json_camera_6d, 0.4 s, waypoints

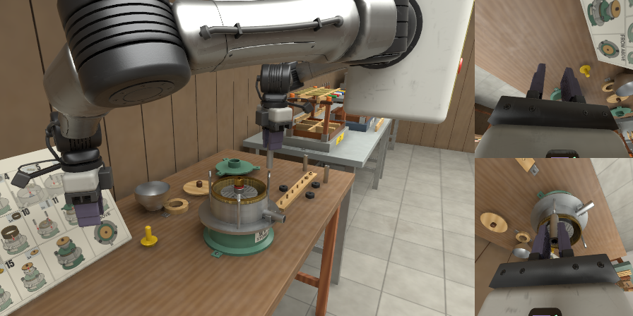R 95 -39 852, -1 94 34, 48 30 -82, 16. L -289 112 620, -1 94 34, -24 -33 91, 30. Base. Camera 505, 1 -94 -34
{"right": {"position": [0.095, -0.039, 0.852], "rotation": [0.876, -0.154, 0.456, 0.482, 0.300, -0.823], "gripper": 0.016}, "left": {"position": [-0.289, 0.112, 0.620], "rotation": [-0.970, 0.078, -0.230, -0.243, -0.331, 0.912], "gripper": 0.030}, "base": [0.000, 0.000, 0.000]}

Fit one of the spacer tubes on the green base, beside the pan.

{"right": {"position": [0.095, -0.029, 0.855], "rotation": [0.872, -0.157, 0.464, 0.489, 0.299, -0.819], "gripper": 0.000}, "left": {"position": [-0.289, 0.112, 0.620], "rotation": [-0.970, 0.077, -0.230, -0.243, -0.331, 0.912], "gripper": 0.030}, "base": [0.000, 0.000, 0.000]}
